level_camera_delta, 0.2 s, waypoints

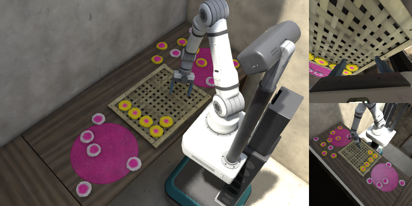R 150 1264 1014, -15 91 -38, 99 14 -4, 90. Base. Camera 1360, 0 80 60, 100 -1 0

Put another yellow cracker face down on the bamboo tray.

R525499548520503499500
